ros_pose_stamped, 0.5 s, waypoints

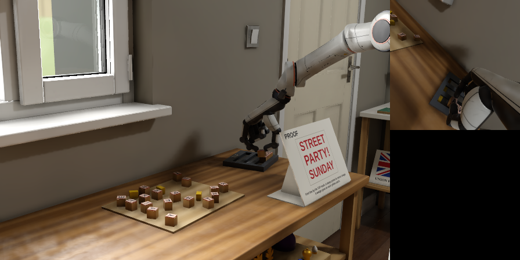R 630 -347 803, -14 2 -99, 99 -3 -14, 7, tips 24 46 155, 26 85 157, 9 64 89, -14 61 79, -31 60 72. Base. Camera 179 1162 1218, 42 -88 -21, -90 -43 1
pose: {position: {x: 0.6305, y: -0.3472, z: 0.8030}, orientation: {x: -0.715, y: -0.695, z: 0.044, w: 0.058}}
gripper: {position: 0.0069}
thumb: {thumb_x: 0.0244, thumb_y: 0.0463, thumb_z: 0.1550}
index: {index_x: 0.0256, index_y: 0.0851, index_z: 0.1572}
middle: {middle_x: 0.0093, middle_y: 0.0639, middle_z: 0.0895}
ring: {ring_x: -0.0140, ring_y: 0.0612, ring_z: 0.0794}
little: {little_x: -0.0314, little_y: 0.0596, little_z: 0.0722}
base: {forward: 0.0000, left: 0.0000, turn_left: 0.000}

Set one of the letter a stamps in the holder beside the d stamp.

pose: {position: {x: 0.6318, y: -0.3470, z: 0.7840}, orientation: {x: -0.715, y: -0.695, z: 0.041, w: 0.064}}
gripper: {position: 0.0000}
thumb: {thumb_x: 0.0256, thumb_y: 0.0588, thumb_z: 0.1494}
index: {index_x: 0.0277, index_y: 0.0722, index_z: 0.1510}
middle: {middle_x: 0.0093, middle_y: 0.0633, middle_z: 0.0893}
ring: {ring_x: -0.0143, ring_y: 0.0608, ring_z: 0.0796}
little: {little_x: -0.0308, little_y: 0.0593, little_z: 0.0728}
base: {forward: 0.0000, left: -0.0001, turn_left: 0.000}
